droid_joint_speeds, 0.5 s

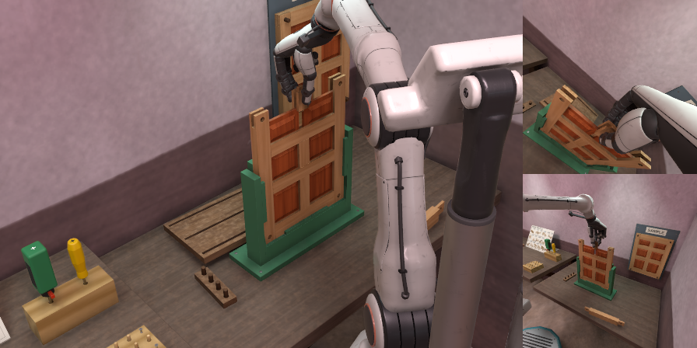R joints 50 13 74 -1 74 -66, 524 -427 448, -5 -8 -100, 98 -19 -3, 18, tips 22 48 179, 30 88 180, 6 86 180, -14 57 94, -30 56 85. Torso joints 430. Base. Camera -205 745 1133, 49 -67 -55, -83 -56 -5

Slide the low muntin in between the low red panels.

[0.00, -0.01, 0.07, 0.04, -0.07, 0.00, 0.98, 0.000, 0.000, 0.000, 0.000, 0.000, 0.000, 0.000, 0.000, 0.000, 0.000, 0.000, 0.000, 0.000, 0.000, 0.000, 0.000, 0.000, 0.000, 0.000]
